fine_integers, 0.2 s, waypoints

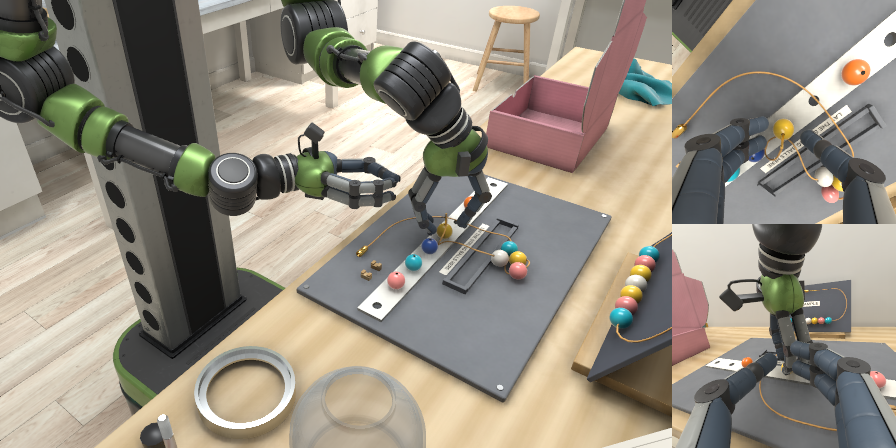R 462 -1 86, 94 34 0, 34 -94 0, 14, tips 0 -16 145, 12 15 146, -12 16 147. L 551 31 37, 0 0 -100, 73 69 0, 34, tips 0 26 146, 12 -24 146, -12 -25 147. Base. Camera 824 -615 523, -49 65 -59, 80 60 0
46162,-128,8560,-20337,-3567,-20331,1411,0,-1582,14515,1151,1527,14637,-1152,1552,14659,55105,3102,3746,12401,28832,54,3397,0,2621,14576,1151,-2425,14629,-1152,-2547,14707,0,0,0

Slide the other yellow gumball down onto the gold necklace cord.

46172,-103,8552,-20338,-3569,-20328,1395,0,-1633,14536,1151,1496,14650,-1151,1521,14690,55111,3178,2533,12249,28913,48,3378,0,2628,14572,1152,-2481,14621,-1151,-2558,14702,-5,-5,-1
